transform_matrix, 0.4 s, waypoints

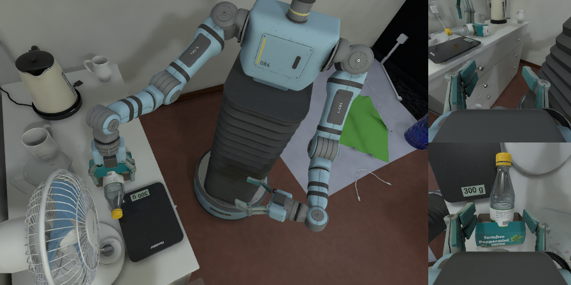R 556 -367 954, 20 3 -98, 61 -79 10, 91. L 432 36 921, -15 -95 -27, -99 16 -1, 90. Camera 815 -41 1684, -57 -9 -82, -32 94 12
right matrix: 0.770 0.605 0.200 0.556 0.614 -0.789 0.025 -0.367 0.173 0.103 -0.980 0.954; gripper: 0.091
left matrix: -0.053 -0.988 -0.148 0.432 -0.262 0.156 -0.952 0.036 0.964 -0.011 -0.267 0.921; gripper: 0.090

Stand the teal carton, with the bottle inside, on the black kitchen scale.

right matrix: 0.770 0.605 0.202 0.564 0.614 -0.789 0.024 -0.370 0.174 0.105 -0.979 0.927
left matrix: -0.051 -0.988 -0.148 0.432 -0.263 0.156 -0.952 0.036 0.963 -0.010 -0.268 0.920
